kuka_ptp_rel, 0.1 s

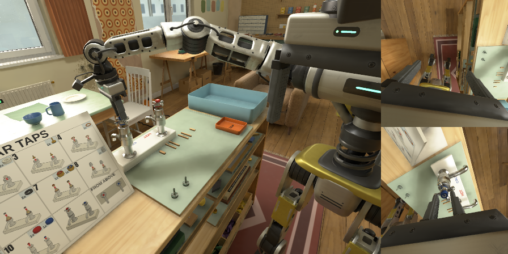R joints -57 131 24 41 -49 89 -26, 460 -572 222, -12 0 -99, 4 -100 0, 27. L joints 131 10 -101 78 -50 96 -114, 404 -1 388, 0 0 -100, 0 -100 0, 110. Torso joints 469. Base. Camera 649 60 513, -53 -68 -50, -78 63 -4

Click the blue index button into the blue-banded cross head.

R: PTP_REL {A1 4.25, A2 -0.79, A3 -1.20, A4 3.71, A5 -1.17, A6 0.38, A7 1.70}
R: GRIP(67.4)
L: PTP_REL {A1 0.03, A2 -0.03, A3 0.01, A4 0.02, A5 0.01, A6 -0.01, A7 0.05}
